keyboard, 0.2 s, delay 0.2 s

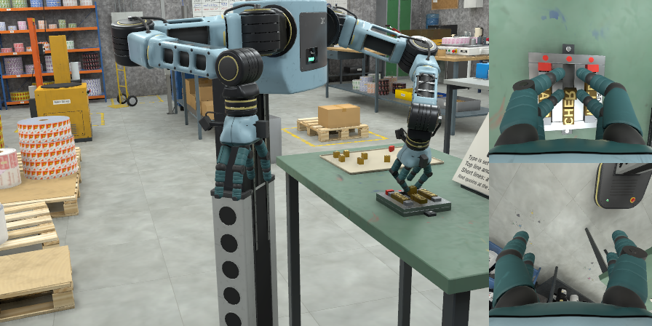R -13 299 999, 0 100 0, 46 0 89, 112, tips 19 -66 131, 19 66 131, -19 66 131, -19 -66 131. L 436 447 1437, 0 90 44, 96 -13 27, 15, tips 19 16 131, 19 -15 131, -19 -16 131, -19 16 131. Base. Camera 1369, -1 25 97, 100 4 0

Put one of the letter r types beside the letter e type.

L> a2 f2 middle 0 1 0
